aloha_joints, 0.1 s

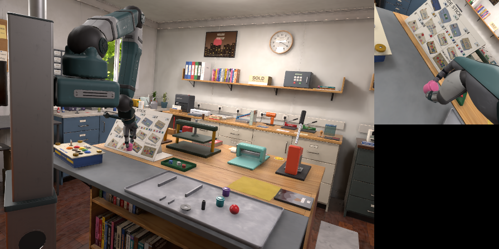R joints -42 56 137 -50 0, 326 263 138, 0 -1 -100, 73 68 0, 17, tips 15 24 124, 15 67 125, 6 45 64. Torso joints 860. Base. Camera -138 -836 452, 58 80 -16, 82 -57 9
[-0.741, 0.983, 2.383, -0.866, -0.007, 0.17, 0.015, 0.024, 0.124, 0.015, 0.067, 0.125, 0.006, 0.045, 0.064, 0.860, 0.000, 0.000, 0.000]

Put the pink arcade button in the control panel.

[-0.888, 0.974, 2.344, -0.826, 0.000, 0.01, 0.015, 0.035, 0.122, 0.016, 0.058, 0.123, 0.006, 0.045, 0.063, 0.860, 0.000, 0.000, 0.000]
